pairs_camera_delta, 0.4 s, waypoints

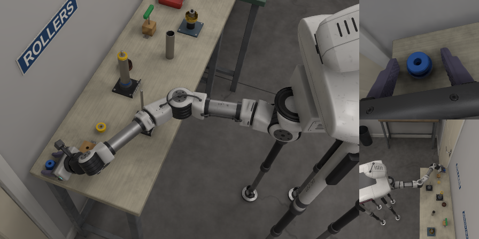R -462 159 1316, -80 9 60, 32 -78 54, 64. Base. Camera 1224, 4 -55 -84

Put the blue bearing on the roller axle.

position x=-1 y=+2 z=+1 rotation rx=-0.2 ry=-0.1 rz=+0.0 grip=-40 | base forward=+0 left=+0 turn_left=+0.0
